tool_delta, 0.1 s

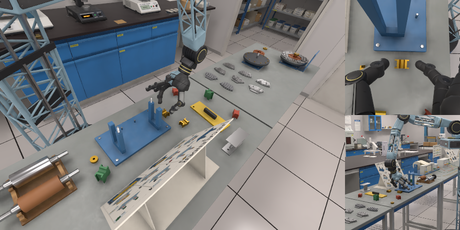R 22 557 610, -37 87 -32, -68 -2 73, 62, tips 0 -44 176, 30 124 157, 0 41 178, -30 124 157. Camera 626, 7 71 70, 100 -9 0

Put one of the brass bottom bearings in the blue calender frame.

R499500503500500500499t500500500i500500500m500499500r500500500
